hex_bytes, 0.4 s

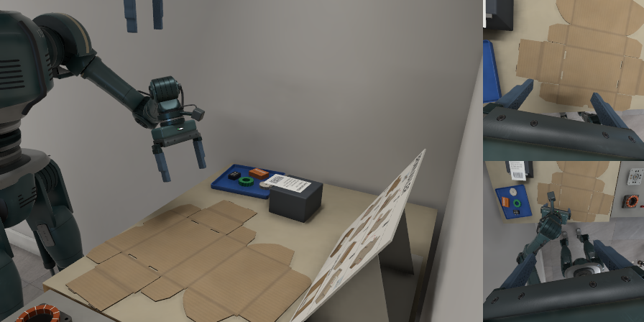R -216 65 985, 0 100 0, -28 0 -96, 110. L -134 416 974, 25 95 -21, -66 0 -75, 110. Base. Camera 1408, 1 37 93, 100 -3 0

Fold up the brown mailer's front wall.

80080080080080080000079C7A886281E82A75E000800800800
